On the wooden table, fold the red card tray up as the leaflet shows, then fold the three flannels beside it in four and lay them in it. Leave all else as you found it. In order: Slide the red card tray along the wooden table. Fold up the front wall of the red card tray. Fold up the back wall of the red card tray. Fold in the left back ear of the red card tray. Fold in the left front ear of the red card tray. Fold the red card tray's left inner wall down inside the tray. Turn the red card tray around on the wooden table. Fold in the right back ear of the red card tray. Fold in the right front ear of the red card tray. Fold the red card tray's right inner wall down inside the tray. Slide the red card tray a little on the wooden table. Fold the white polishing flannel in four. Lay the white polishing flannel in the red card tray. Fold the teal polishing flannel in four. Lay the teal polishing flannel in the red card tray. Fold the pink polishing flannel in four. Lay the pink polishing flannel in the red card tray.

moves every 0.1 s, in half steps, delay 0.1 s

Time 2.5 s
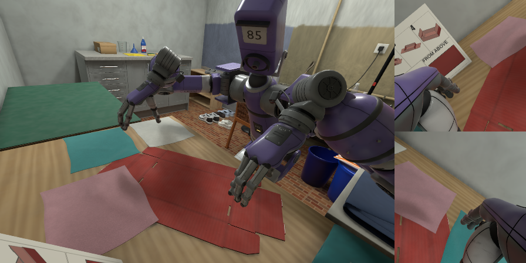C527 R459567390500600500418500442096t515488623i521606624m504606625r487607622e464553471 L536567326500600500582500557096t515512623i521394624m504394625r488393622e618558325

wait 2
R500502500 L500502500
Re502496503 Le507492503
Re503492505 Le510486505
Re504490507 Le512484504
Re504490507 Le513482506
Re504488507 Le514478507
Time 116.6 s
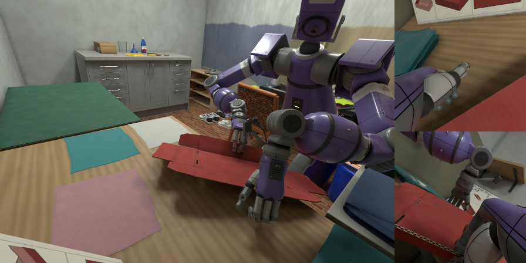C527 R550593397492581441489441420000t516525623i520537620m506540621r488547622e529561515 L543594338485596523508478597000t564404580i523419605m505416611r487422606e628554349

L499514520503472508500
Ri499489493m500497498 L499510524501484504500
L499504532
L500502533
Rm500499499 L500504533502500499500
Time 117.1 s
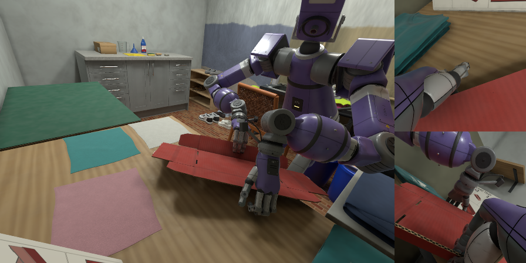C527 R550593397492581441489441420000t516525623i520537620m504541622r488547622e529561514 L543596345477595521493477597000t564404580i523419605m505416611r487422606e627559352

L500504533e495504503
L500502533
L500502522
L498506516r500502500
Lt501502502
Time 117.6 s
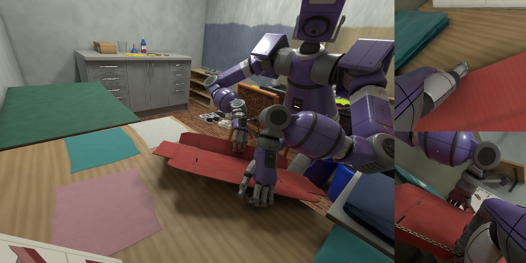C527 R551593397492581442489441420000t516525623i520536620m504540621r488547622e529561515 L543596351477595522493476597000t564403578i523419605m505416611r487420606e626560353

Lr500503500
Lt502502503
R496506493504496499500 Lt502503503r500504500
R497502492512494500500
R497500492513494498500 Lt500503503
R497498492513492498500 Lr499503500
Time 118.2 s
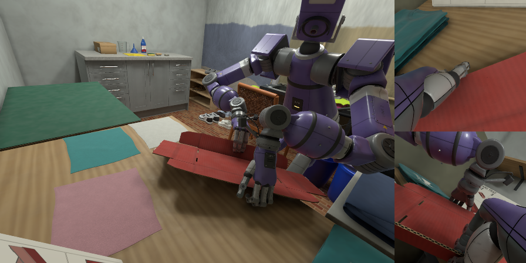C527 R551592397494584446491446416000t516525623i520536620m504540621r488547622e526558513 L543596352477595522493476597000t564404579i523419605m505416611r487422606e626560353

R498498494513492498500
R500496493512494500500
R499498496507496500500 Lt501501501r500501500
hold
Lr500499500
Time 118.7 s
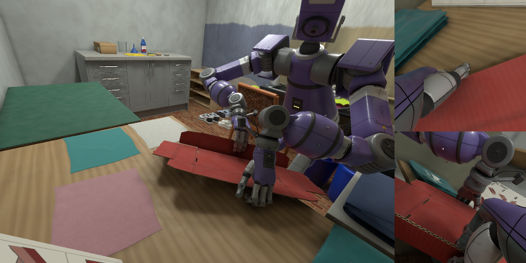C527 R551592397497589455495455411000t516525624i520537620m505540621r488547622e521550508 L543597352477595522493476597000t564405581i523419605m505416611r486424606e626560354

hold
R499500496t503519495i498488492m500499500 Lt501500500
R498500494504500499500 L499502498
R498498494509502499500 L499502496
R499496491512502500500 L499502496t501500500r501500500
R500496493513502498500 Lt499500499
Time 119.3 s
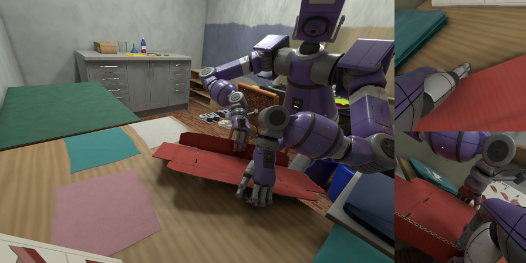C527 R551591396498591458494458409000t516525624i520537620m505539621r488547622e520549506 L543597352477595522493476597000t565405581i523419605m505416611r486422606e626560354

R500496493513504498500 Lt499499499
R500496493512502500500
R500496493512502500500e489476472
R498496494512502500500 L498500501
R499496496507502500500 L495500508r499500500
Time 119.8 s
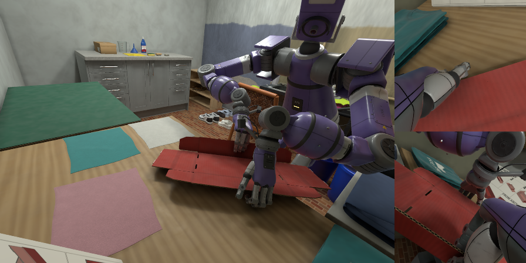C527 R551591395498595469492469405000t517524624i520536620m505539621r488547622e517543499 L543597351477595522493476597000t565404580i523419605m505416611r487422606e626560354

L494500516
L491500520
Rt502520494 L493500519
L496502512
Lr500502500
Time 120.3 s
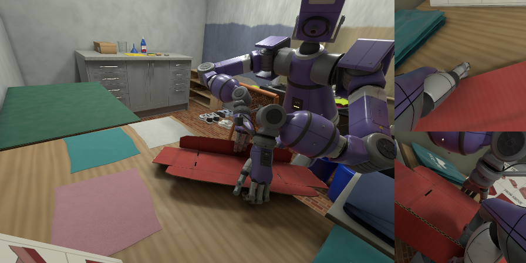C527 R551591395498596473491473404000t516524624i520537620m505539621r488547622e516542497 L542597354477595522493476597000t565404580i523419605m505416611r486420606e624561355

L499502506
Rt502521495 Lr500503500
hold
L497502502498488501500
L494502502498478501500r500503500
L491502501500474500500
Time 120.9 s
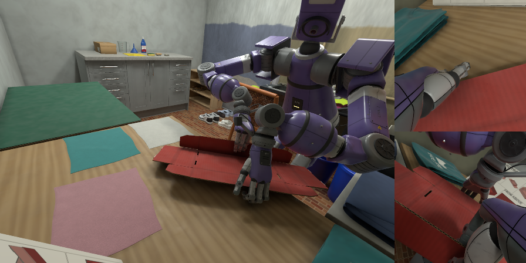C527 R551591395497596473491473404000t516523624i520537620m505539621r488547622e516542497 L541597354476595521489476596000t565404580i523419605m505416611r486421606e623561355

Rt502522494 L492502498499474498500r501503500
L492502498499474498500
L493502500498474501500r500503500
L495502503498482501500
hold
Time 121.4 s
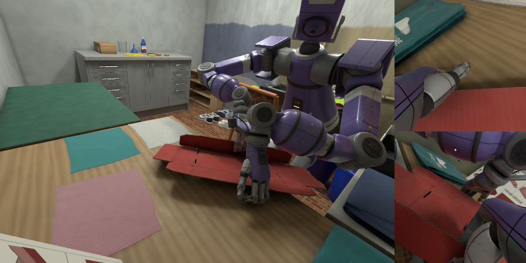C527 R551591395497596473491473404000t516523624i520537620m505539621r488547622e516542497 L539597353472595516469476592000t565404580i523419605m505416611r487421605e618562358

hold
Lr499503501
R501498497t501516497i499490494
R501502509500500500500t500506499i499497498
R503508519502500499500t500499500i500501500m500501500
R502506513504500499500t500498500i500501500m500502500r500502500
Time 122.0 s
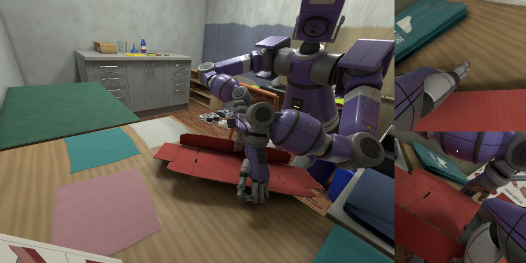C527 R551591397497597474491474404000t516523624i520538620m505539621r488547622e516542497 L539597353472595515467476591000t565404580i523419605m505416611r487423606e617562359

R501502502504500499500t500498500i500502501m499503500r500503500
R499500496504500499500t500498499i500503501m499503500r500504500 Lr500500499
R498502494504500499500t501497500i501509502m498508502r500508500 Lr500499499
R497502495504500499500t500494500i501520503m497520504r499519502
R497502495506500498500t500489501i501527504m498527505r500522501 Lr500499500
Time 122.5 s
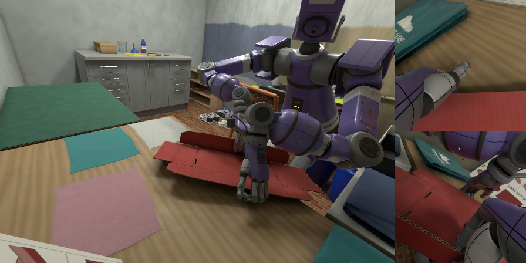C527 R551592397498598478491478403012t516517624i520543622m503545622r488553622e516541497 L539597353472595515467476591000t565404580i523419605m505416611r486423606e617563359

R498500494507500500500t500485500i500527503m499525503r500521500 Lr500499500
R498500494506502501500t500484500i500527502m500524501r500517499
R498502497504502499500t500483499i500525500m501518500r500518499 Lr500499500
R498500497504500499500t500485499i500523500m502518501r501515500
R498500494506500498500t500490499m502517500r500515499
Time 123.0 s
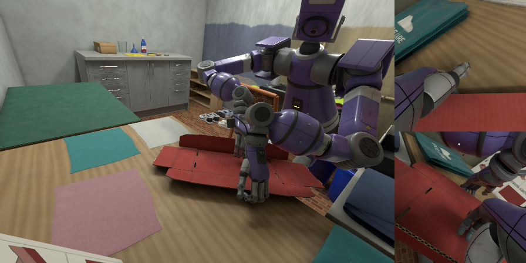C527 R550592396498599484490484402074t515495624i521585626m502582626r487585622e516539493 L539597353472595514467476591000t565404580i523419605m505416611r486422606e617563359

R498502494506500498500r500510499
R498502494504500499500i500502500
R498502494504500499500
R499502491504500499500
R499504491506500501500 Lr501500500
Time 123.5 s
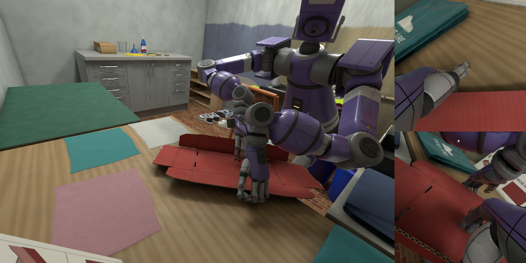C527 R550593395499599489490489401095t516487623i521596626m504597626r487597621e515537490 L539597353472595514467476591000t565404580i523419605m505416611r486421606e617563359

R497504492506502501500t499502501
R497504492506502498500
R499504491506500498500t499503501
R497504492504500499500
R497504492504500499500 L501500502500504500500
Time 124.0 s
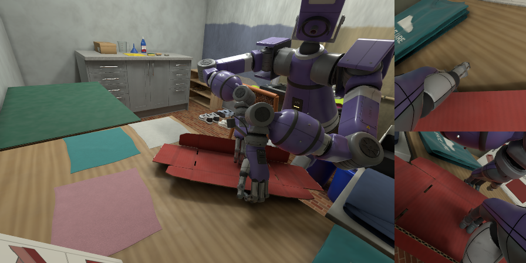C527 R550593393499600494489494401094t515488623i521596626m504597626r487597621e515536485 L539597353472595514467476591000t565404580i523419605m505416611r487421606e617563359

R500504493504500499500 L502500503500508500500r499501501e507494493
R500506493504500499500t499504501i500499500r500498500 L502500503500508500500
R499506491506500498500t500515504i500493501m500497500r500495500 L502498503500508500500
R499508491506500498500t501526504i500486501m500494500r500495500 L503500505499510498500
R499508491507500500500t501526504i500486501 L502500503499510498500r500502499
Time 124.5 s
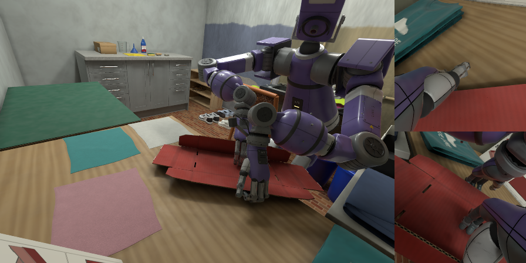C527 R550594391500600499489499401077t515499626i521590626m504592625r487593621e516535481 L540597354473595517475476594000t565404580i523419605m505416611r487421607e619562358

R498510494507500500500t501519502m500494500r500498500 L502498503500508500500
R498510494506500498500t500509500i500496499r500494500 L502498503500508500500
R499512496506502498500t500504500i500500499m500497500 L502498503500508500500
R499512498507502500500t500500499i500503499m500500501 L502498503499508498500
R500514500t500499500i500505500 L502498503499508498500
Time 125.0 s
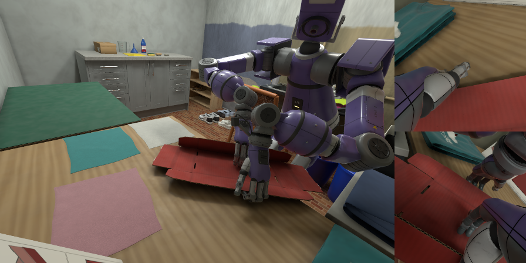C527 R549594389500600502488502401069t515502626i521583626m504588624r487587621e516534479 L541597355474595520482476595000t565404580i523419605m505416611r487421606e621562357

R500516500t500498500i500506500m500502501 L502496503497506499500
R498518501t500497500 L501496502497504499500
R498520501i500506500m500503501
R499520503t500498500i500507500
R499518503506500498500
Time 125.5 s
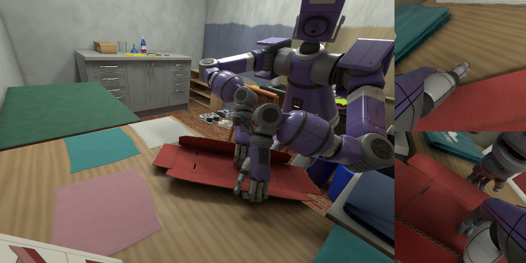C527 R549595389500600503488502401075t515496625i521584626m504588624r487587621e516534478 L541597356475595521487476596000t565404580i523419605m505416611r487421606e622562356

Rt500499500
Lr500501499
Rt500499500
Rm500503501 L500494500
L503490501501502497500
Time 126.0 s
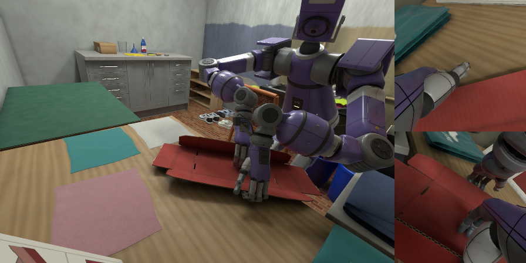C527 R549595389500600503488503401078t515494625i521585626m504588624r487587621e516534478 L541597356475595521487476596000t565404580i523419605m505416611r486421606e622562356

L506486501502504496500
L505482504504506495500
L503480508503508493500
L502480511503508493500r501502499
L503480515505508492500
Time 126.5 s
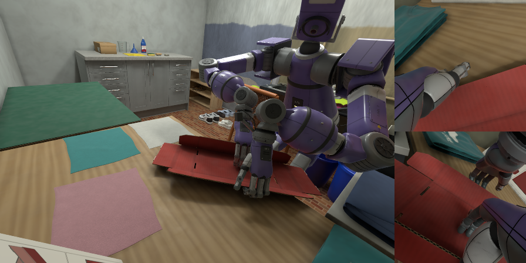C527 R549595389500600502488502401079t515493625i521585626m504588624r487587621e516534478 L542594357479594526492472596000t565404580i523418605m505416611r486419607e622561355

L504480517506510494500i500502500r501505498e492482491
L502480518506510494500i500503499e492478488
L503482519505508492500r500508497e489480490
Re502498492 L503484522505508492500i500503499r500509497e488482493
L504486524505510492500r500510496e490482495
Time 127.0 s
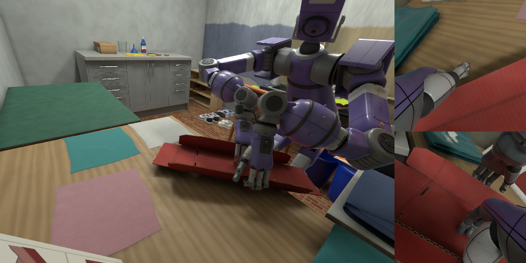C527 R549595389500600502488502401078t515493625i521585626m503588624r487587621e516535478 L544589362486594533498467594000t565404580i523419604m505416611r487417607e621557353

L503486522504508495500e490484495
L501492516502504496500i500501501r500511495
hold
Li500499501r500511496
Lr500511497
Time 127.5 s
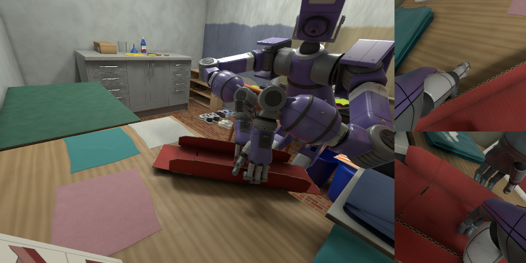C527 R549595389500600503488503401078t515493625i521585626m504588625r487587621e516534478 L544587365490593535503465594000t565404580i523421605m505416611r487420605e620554352

Li500499500
hold
hold
hold
hold
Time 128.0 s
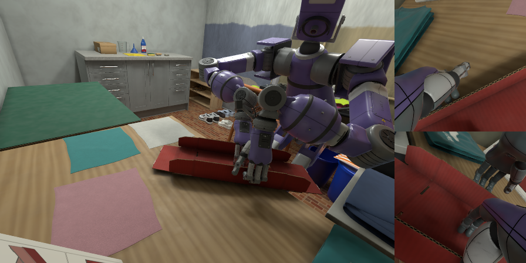C527 R549595389500600503489503401079t515493625i521585626m504588625r487587621e516534478 L544587365491593535503465594000t565404580i523420605m505416611r487423605e619554352

L502500513502502496500r500507498
L504498524504506495500e492490498
L503500527504504495500e492486495
L503504527r500506499e492492498
L501506528r500505499e494496502
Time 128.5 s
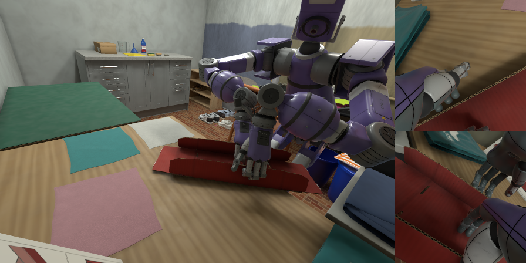C527 R549596389501600504489504401079t514493625i521586626m504589625r487587621e516534478 L545586369494593537505463593000t565404580i523420605m505416611r487424604e618552351

L502510525r500504500e496496501
L501510523r500503500e496496501
L503512522r500502500e496498501
L500512519r500501501e497496499
L502514513e499496498
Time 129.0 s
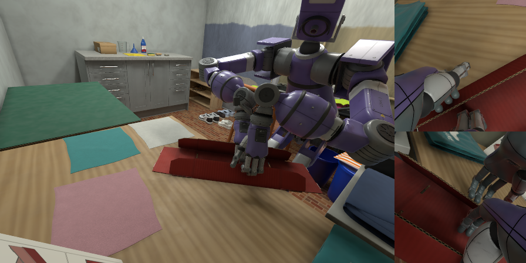C527 R549596389501600504488504401080t515493625i521586626m504590625r487587621e516534478 L546588375494593537505463593000t565404580i523420605m505416611r487425604e617550351

L501510509r500500501
Lr500499501
Lm500501501
Lr500498501
hold
Lr500498501
Lm500502501r500498501
Lr500498501
Lm500503501r500498501
hold
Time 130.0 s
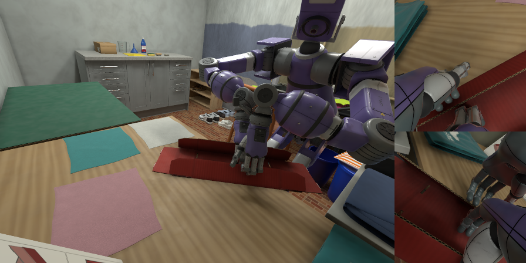C527 R549596389500600504488504401080t515493625i521586626m504590625r487587621e516534478 L546588376494593537504463593000t565404580i523420605m505415611r487422606e617549351

hold
hold
hold
Lm499503500
hold
Lm499504500
hold
Lm500504501r500500499
hold
hold
hold
hold
hold
Lr500501500
Lm500504500
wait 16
Lm500504501
hold
hold
hold
hold
hold
Lm499504500
hold
hold
hold
hold
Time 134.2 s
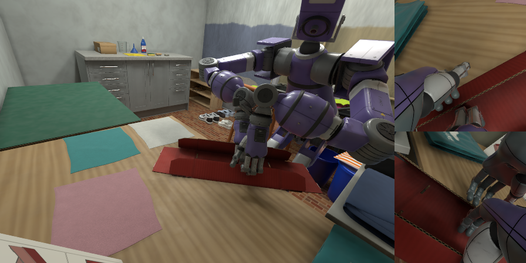C527 R549596389501600504488504401079t515494625i521586626m504590625r487587621e516534478 L546589376494593537504463593000t565404580i523420605m505416611r487422605e617549351

Lm500504500
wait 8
Lm500504500
hold
hold
L499496491e503484491
L497488478e505468482
L495486467e509462480
L497490462e510464482
L496498457m500501500e512476485
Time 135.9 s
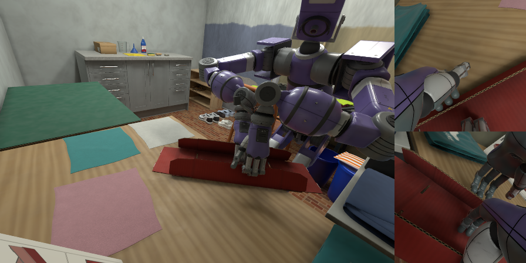C527 R549596389500600504488504401080t515494625i521586626m504590625r487587621e516534478 L545586371494593537504463593000t565404580i523420605m505419611r487422605e618544348

L495506456m500498500
L493512457m500497500
L495518460m500497500
L498514475
Lm500499500
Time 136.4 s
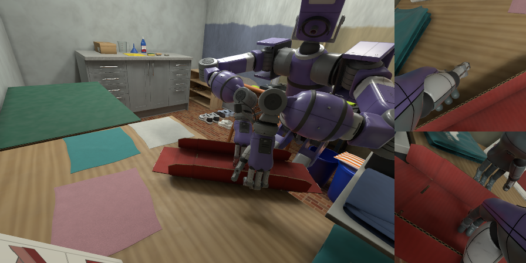C527 R549596389500600504488504401080t515493625i521586626m504590625r487587621e516534478 L544588360495592538504462593000t565404580i523420605m505417611r487422605e620541346

hold
hold
L498480489
L497458481
R500506500 L496448476
R500502500 L499452477500502500500
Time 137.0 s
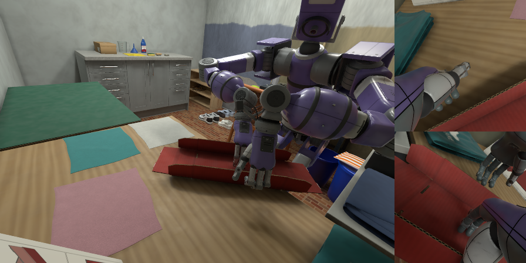C527 R549596389500600504488504401080t515493625i521586626m504590625r487587621e516534478 L544584357494593537504463593000t565404580i523420605m505416611r487422605e621539345

R500498500 L511468476497514502500
R499494498 L525482476491526504500
R498496489500502500500t500504500i500506500m500506500r500511500 L532490476489530505500
R494498483 L531492478489532505500e550484484
R491500479500502500500r500509500 L531492478489532505500
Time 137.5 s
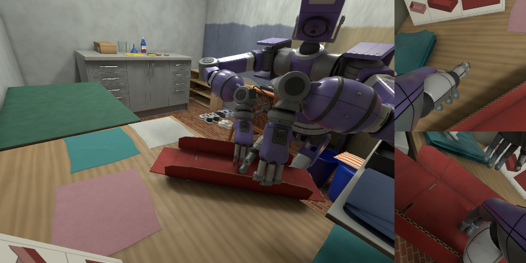C527 R549595388501600505487505401083t515496625i521594626m504594625r487592622e516533476 L549575350498595532523469592000t565404580i523420605m505416611r487422605e630534341

R490500478 L531490478491530504500
R492500477500502500500 L532490476491530504500
R492500477500504500500t500499500 L532490476489532505500
R492500477 L532490476489532505500
R493500478500502500500 L531490478491530504500
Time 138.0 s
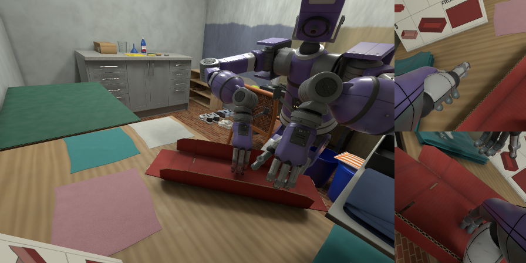C527 R547595382501600505485505401085t515497625i521596626m504597625r487597622e518533472 L557573344502597522549479585000t565404580i523420605m505416611r487422605e642531339

R490500478500502500500 L532490479491530504500
R490500478500504500500t500501500e505492482 L534492478489532505500
R492500477 L532492476489530505500
R493500478 L532490476491530504500
R495500489500502500500 L532490476491532504500
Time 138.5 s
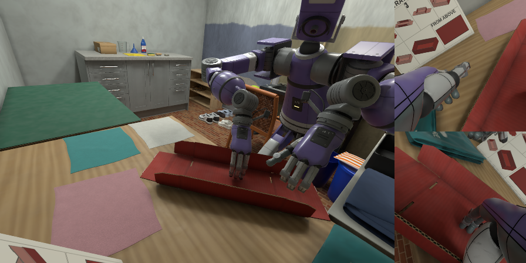C527 R544595376501600505483505402085t515497625i521596626m504597625r487597622e519532467 L566570337503599511572490568000t565404580i523420605m505416611r487422605e658528339

R498500497 L534490478489530505500
L534490478489530505500
L529492479491528504500
L517496486495518503500
L507498496
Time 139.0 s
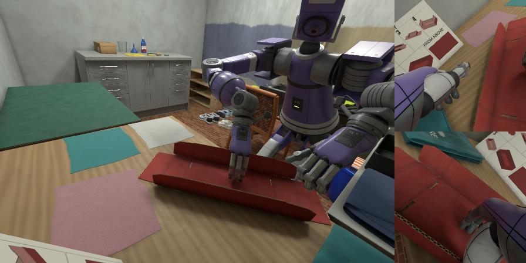C527 R544595375501600505482505402085t515497625i521596626m504597625r487597622e520533465 L575567331501600500589499545000t565404580i523420605m505416611r487422605e672523342

hold
hold
hold
hold
Lt502502501i500499502
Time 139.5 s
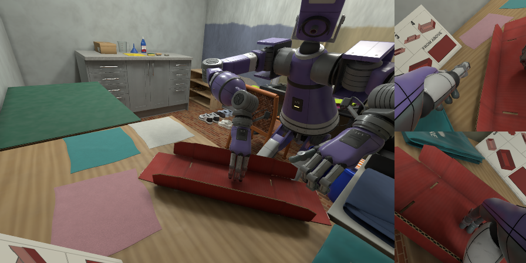C527 R544595375501600505482505402085t515497625i521596626m504597625r487597622e520533466 L576567330500600500591500542000t565404580i523420605m505416611r487422605e673523342

Lt511522514i499494511m500497503r500498502
Lt506553533i499482518m500490509r500493508
Lt479581542i499474514m500483512r501482514
Lt444588530i499480506m499483510r501479513
Lt450560514i499493502m499491505r501482508
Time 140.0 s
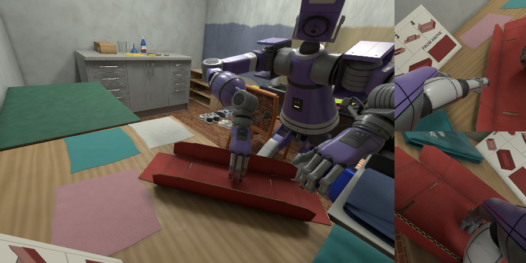C527 R544595375501600505482505402085t515497625i521596626m504597625r487597622e520533466 L576567330500600500591500542031t572450610i522401623m505406620r487414614e673523342

Lt466531500m500494502
Lt488512497m500497501r500496501
Lt492505498r500497500
hold
R498498504500502500500 L497502499499504503500t497495501i500509501m500506500r500505500
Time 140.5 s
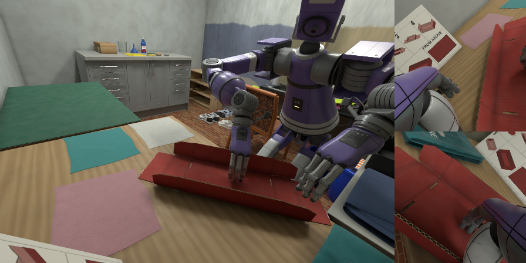C527 R544595375501600505482505402085t515497625i521596626m504597625r487597622e520533466 L576567330500600500591500542096t517512623i521394624m504393625r488394622e673523342

R490496511500508500500 L495504496500512512500t499489501i500515501m500511500r500511500
R479496516500512500500 L495504492499520517500t500484501i500515501m500512500r500511500
R467498515 L493504490497522521500t500487500i500512500m500512500r500511500
R457500511 L492506491498522523500t500488500i500505500m500512500r500511500
R456500510 L492504491500520522500t500494500i500505500m500512500r500511500
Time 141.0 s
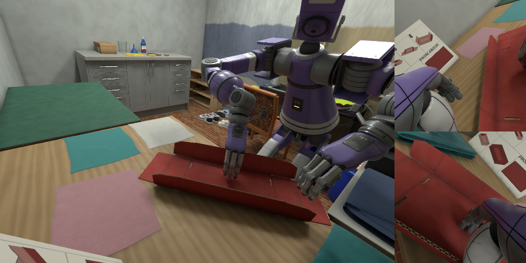C527 R539594377501600505476505403085t515497625i521596626m504597625r487597622e518532469 L574568329488599499595511530073t515497624i521411625m504406625r488406622e677522344

R456500510 L493504490499522520500t500494500i500505500m500505500r500504500
R454500511 L495506492497522521500t500499500i500501500m500499500r500504500
R462504508 L493506490498520523500t500491500i500504500m500501500
R483510499 L493506490499520520500t500499500i500501500r500501500
R494512494 L493506490499522520500t500495500i500504500r500501500
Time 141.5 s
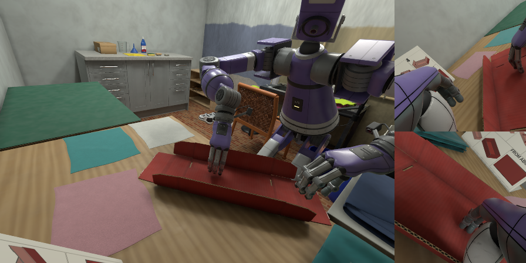C527 R528594380501600505476505403085t515497625i521596626m504597625r487597622e517532474 L571569326469595502594531511058t515489624i521416625m504415625r488416622e680522345

R499510496 L492506491497522521500t500502500i500501500m500502500
R500510500 L491506489497522521500i500499500
R501512502e501498497 L491504489499522520500i500499500
R501512502 L489504490500522522500
R501512502 L490506488498522523500t500501500
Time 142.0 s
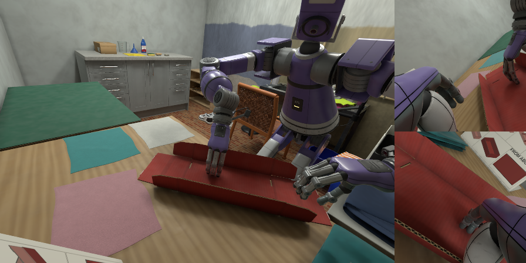C527 R527596379501600504476504403085t515496624i521596626m504596625r487597622e517532473 L568570323451586510586550489054t515487624i521418625m504418625r488417622e676527344

Rt500501500m501501501 L492512491498516518500
L496524498498508508500
Rm501502501 L498534501e496528505
Rt500501500 L500536500e497532507
L500538500e493530504
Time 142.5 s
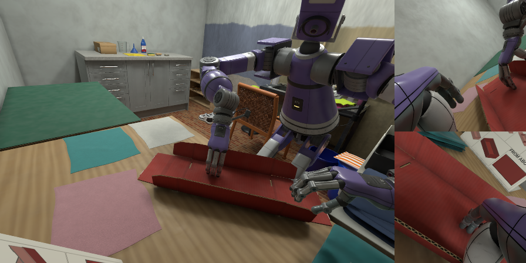C527 R527596379501600503476503403085t515497624i521596626m504596625r487597622e517532473 L567575323443581514578559480055t515488624i521418625m504418625r488417622e674534344

Rt500501500m500502502 L499534498e494528506
Rm500503502 L500528500e497524507
L500516500
R501512502
hold
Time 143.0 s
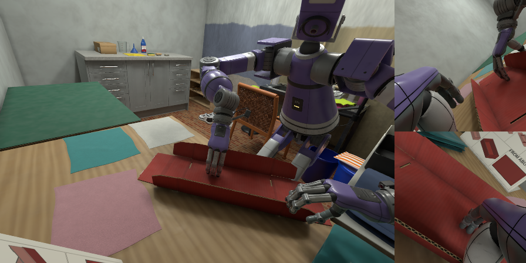C527 R527596379500600503476503403084t515497624i521596626m504596625r487597622e517532473 L567583323443581514579559480055t515488624i521418625m504418625r488417622e673540346

Rm500504501
hold
hold
Rm501505500
Rt500499500
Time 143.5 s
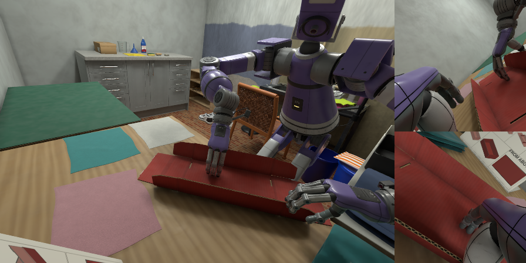C527 R527596379500600503476503403084t515497624i521596626m504595626r487597622e517532474 L567583323443581514579558480055t515488624i521418625m504418625r488417622e673540346

L499502503
Rm500506501 L502502513
L501504521
L501504523
L502504525e514506507
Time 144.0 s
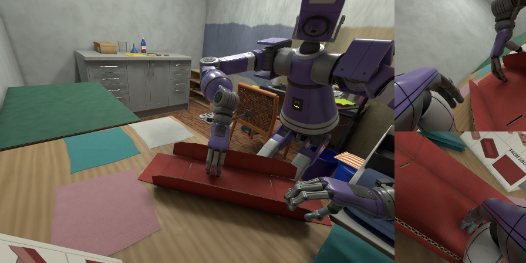C527 R527596379500600503476503403085t515496624i521596626m504596625r487597622e517532474 L567583325443581514579558480055t515488624i521418625m504418625r488417622e674540346

L505502526e518506510
Rt500501500 L505502530e518504510
Rm500507500 L502500532e515504509
L497502533e510508508
L490502533e504512507
